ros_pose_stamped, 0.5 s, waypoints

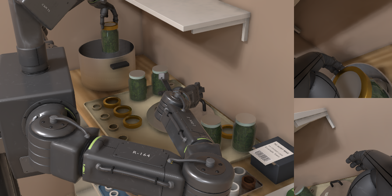R 444 100 283, -8 94 -34, 100 9 0, 81, tips 12 -19 99, 18 98 99, 4 98 100, -10 99 97, -23 94 81. L 348 730 297, 0 -1 -100, -78 -63 1, 67, tips 13 0 104, 20 -80 106, 6 -79 106, -9 -36 47, -18 -35 42. Base. Camera 99 -882 832, 21 85 -49, 97 -26 -3
right_pose: {position: {x: 0.4437, y: 0.1005, z: 0.2825}, orientation: {x: -0.554, y: -0.602, z: -0.388, w: 0.425}}
right_gripper: {position: 0.0806}
right_thumb: {thumb_x: 0.0124, thumb_y: -0.0194, thumb_z: 0.0987}
right_index: {index_x: 0.0180, index_y: 0.0980, index_z: 0.0986}
right_middle: {middle_x: 0.0038, middle_y: 0.0983, middle_z: 0.1002}
right_ring: {ring_x: -0.0102, ring_y: 0.0990, ring_z: 0.0971}
right_little: {little_x: -0.0232, little_y: 0.0941, little_z: 0.0812}
left_pose: {position: {x: 0.3475, y: 0.7298, z: 0.2973}, orientation: {x: 0.902, y: -0.432, z: 0.001, w: 0.007}}
left_gripper: {position: 0.0672}
left_thumb: {thumb_x: 0.0129, thumb_y: 0.0003, thumb_z: 0.1044}
left_index: {index_x: 0.0204, index_y: -0.0797, index_z: 0.1056}
left_middle: {middle_x: 0.0056, middle_y: -0.0794, middle_z: 0.1055}
left_ring: {ring_x: -0.0087, ring_y: -0.0363, ring_z: 0.0469}
left_little: {little_x: -0.0184, little_y: -0.0351, little_z: 0.0424}
base: {forward: 0.0000, left: 0.0000, turn_left: 0.000}

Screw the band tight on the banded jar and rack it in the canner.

right_pose: {position: {x: 0.4440, y: 0.1002, z: 0.2826}, orientation: {x: -0.555, y: -0.602, z: -0.387, w: 0.425}}
right_thumb: {thumb_x: 0.0125, thumb_y: -0.0195, thumb_z: 0.0987}
right_index: {index_x: 0.0180, index_y: 0.0979, index_z: 0.0987}
right_middle: {middle_x: 0.0039, middle_y: 0.0982, middle_z: 0.1002}
right_ring: {ring_x: -0.0101, ring_y: 0.0991, ring_z: 0.0971}
right_little: {little_x: -0.0238, little_y: 0.0957, little_z: 0.0793}
left_pose: {position: {x: 0.3468, y: 0.7931, z: 0.2897}, orientation: {x: 0.944, y: -0.329, z: 0.000, w: 0.001}}
left_gripper: {position: 0.0523}
left_thumb: {thumb_x: 0.0149, thumb_y: -0.0386, thumb_z: 0.0984}
left_index: {index_x: 0.0182, index_y: -0.0568, index_z: 0.1055}
left_middle: {middle_x: 0.0058, middle_y: -0.0598, middle_z: 0.1027}
left_ring: {ring_x: -0.0090, ring_y: -0.0357, ring_z: 0.0466}
left_little: {little_x: -0.0181, little_y: -0.0351, little_z: 0.0424}
base: {forward: -0.0001, left: -0.0001, turn_left: 0.000}
